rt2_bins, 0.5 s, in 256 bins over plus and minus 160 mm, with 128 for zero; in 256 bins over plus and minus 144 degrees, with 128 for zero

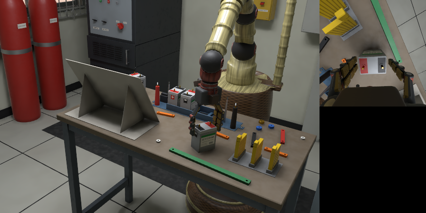R 700 41 86, 0 -1 -100, 83 -56 1, 102. Base. Camera 1799 413 713, -80 -42 -42, -47 88 2

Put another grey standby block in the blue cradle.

0 128 128 120 128 128 128 130 128 128 128
